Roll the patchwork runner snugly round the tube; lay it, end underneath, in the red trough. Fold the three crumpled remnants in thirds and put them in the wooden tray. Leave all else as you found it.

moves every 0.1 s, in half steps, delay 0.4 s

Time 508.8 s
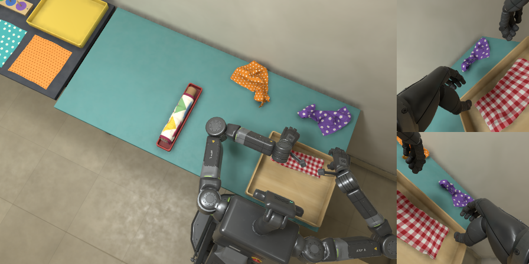C573 R654870327503599514526486596044t515517624i521576625m504576625r487577622l472578609e691845234 L608870350508599511440513421043t515483624i521424625m504424625r487423622l472422610e520849357

hold
hold
hold
hold
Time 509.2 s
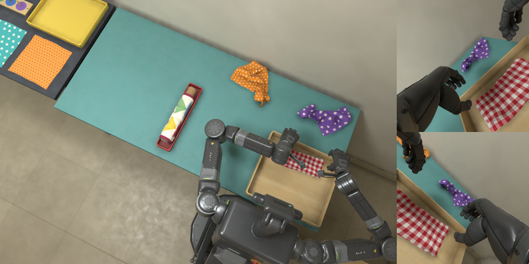C573 R654871327503599514526486596044t515517624i521576625m504576625r487577622l472578609e690845233 L607871350508599511440513421043t515483624i521424625m504424625r487423622l472422610e519849356

hold
R507500513503498499500l500501500
R517504527505496498500t500499500i500501500m500501500r500501500
R530508546510492498500
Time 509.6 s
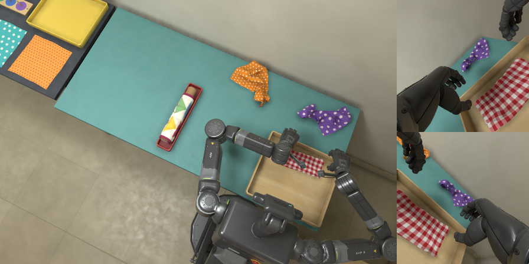C573 R654870327503599514526486596044t515517624i521576625m504576625r487577622l472578609e690845233 L607870349508599511440513421043t515483624i521424625m504424625r487423622l472422610e520849357

R539512559512488499500l500501500
R544512567513488498500
R544512567514488496500t500499500i500501500m500501500r500501500l500501500
R544512567515488497500
